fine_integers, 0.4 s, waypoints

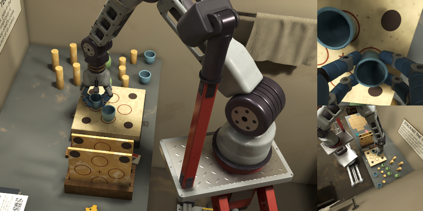R 653 347 859, 0 1 -100, 17 99 1, 25, tips 19 -20 146, 18 21 147, -18 23 146, -18 -20 146. Base. Camera -536 567 2054, 66 -26 -70, -27 -96 9
65284,34738,85911,2599,31268,91,2484,1885,-1958,14627,1842,2126,14658,-1842,2291,14604,-1842,-2005,14634,0,0,0

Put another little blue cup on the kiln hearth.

65292,34724,85934,2612,31266,93,3361,1885,-2575,14631,1842,2670,14658,-1842,2836,14607,-1842,-2617,14639,-9,2,0
